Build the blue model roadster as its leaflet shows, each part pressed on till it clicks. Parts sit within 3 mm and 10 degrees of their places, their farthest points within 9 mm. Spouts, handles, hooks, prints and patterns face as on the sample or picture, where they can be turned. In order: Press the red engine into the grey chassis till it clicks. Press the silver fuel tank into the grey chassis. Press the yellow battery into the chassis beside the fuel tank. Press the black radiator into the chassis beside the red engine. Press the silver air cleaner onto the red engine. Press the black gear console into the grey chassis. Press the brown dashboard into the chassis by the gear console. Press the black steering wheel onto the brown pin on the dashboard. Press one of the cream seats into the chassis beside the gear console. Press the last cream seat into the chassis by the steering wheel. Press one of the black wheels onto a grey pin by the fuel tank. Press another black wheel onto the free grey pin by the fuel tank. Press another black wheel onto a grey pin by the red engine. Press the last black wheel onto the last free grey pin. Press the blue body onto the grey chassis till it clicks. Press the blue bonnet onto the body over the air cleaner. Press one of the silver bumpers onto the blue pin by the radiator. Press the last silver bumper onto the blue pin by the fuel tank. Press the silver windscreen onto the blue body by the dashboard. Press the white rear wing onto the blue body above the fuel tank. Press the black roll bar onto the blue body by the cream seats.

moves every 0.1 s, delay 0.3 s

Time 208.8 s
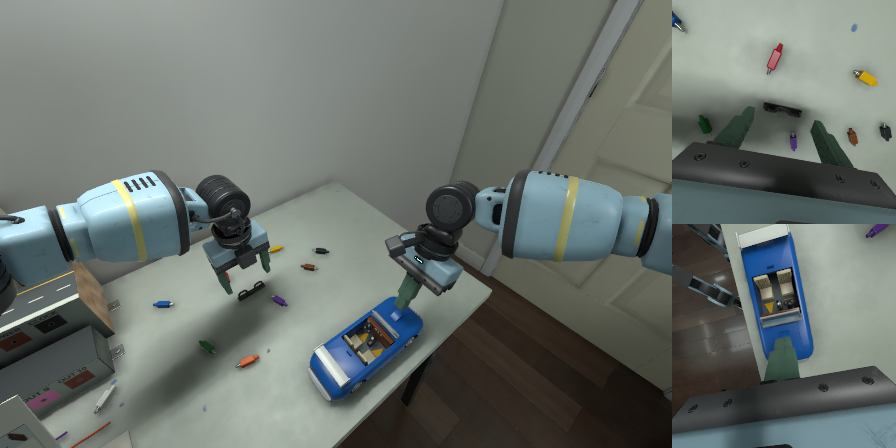C542 R528626328472594478439500579000e600552293 L449636350500600500577500564080e400560294 E500542

L500508500
L500504500
L500501500
hold
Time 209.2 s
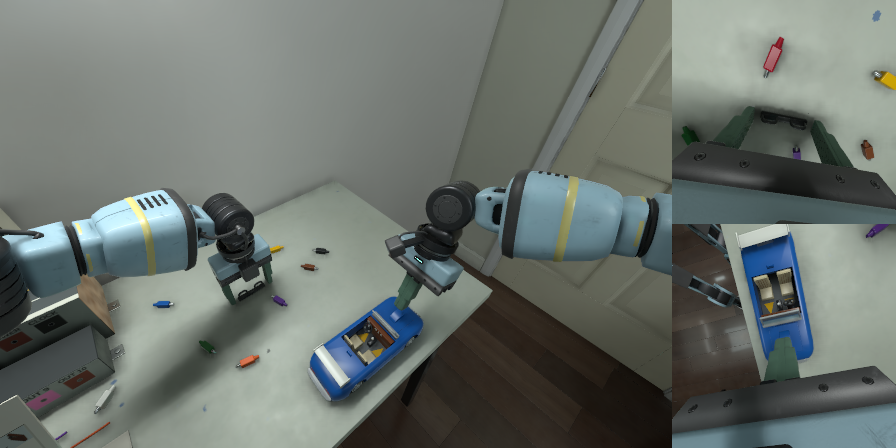C542 R528626328472594478439500579000e600552293 L449645349500600500577500563080e402565294 E500542

L500500500500500500460
L500500500500500500460
L500500500500500500460
L500500500500500500460
L500500500500500500490
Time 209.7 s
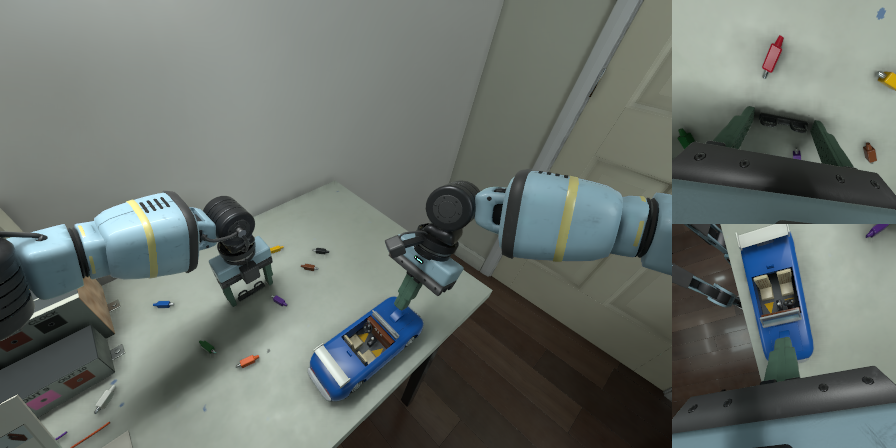C542 R528626328472594478439500579000e600552293 L449646349500600500577500563071e402565294 E500542

L500500500500500500490
L500500500500500500490
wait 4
R504496500502500498500 L500495500
R510489501504500495500 L501489499500499500500e498491501
R518480501507500491500 L504479497500496500500e496485502
R525473501509500488500 L507470494500494500500
